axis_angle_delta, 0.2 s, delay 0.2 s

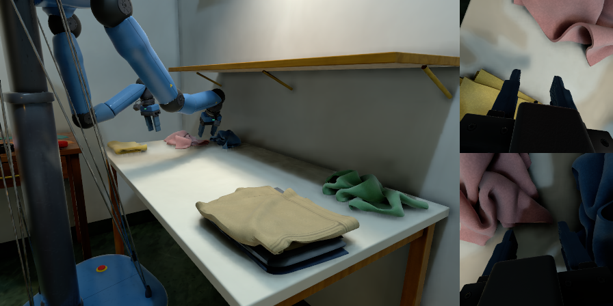R 638 41 69, 10 49 -87, 98 -22 -1, 60. L 440 216 96, 17 -3 -99, 18 -98 6, 45. Base. Camera -328 -1122 350, 68 69 -25, 72 -70 0

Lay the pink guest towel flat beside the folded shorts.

right position: 0.8 1.5 -2.6; rotation: 0.09 -0.34 0.94 1.0
left position: -0.3 0.8 0.5; rotation: -0.20 0.04 0.98 7.2; gripper: 3.7
base: 0.0 0.0 0.0
